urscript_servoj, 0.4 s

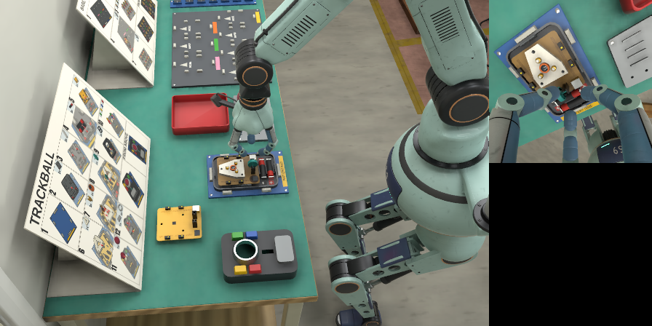R joints -5 14 116 -2 39 149, 397 34 80, -1 0 -100, -80 -60 1, 32, tips 0 -24 147, 21 12 146, -21 12 146. Torso joints 189. Base. Camera 385 809 972, 3 -63 -78, -100 -5 1
servoj([-0.0834, 0.2504, 2.0285, -0.0299, 0.6861, 2.6026])
rq_move(198)
set_thumb([0.000, -0.024, 0.147])
set_index([0.021, 0.012, 0.146])
set_middle([-0.021, 0.012, 0.146])
set_torso([0.189])
set_base([0.000, 0.000, 0.0000])

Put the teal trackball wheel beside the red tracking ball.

servoj([-0.1000, 0.2509, 2.0275, -0.0238, 0.6870, 2.6152])
rq_move(196)
set_index([0.022, 0.012, 0.146])
set_base([0.000, 0.000, 0.0001])
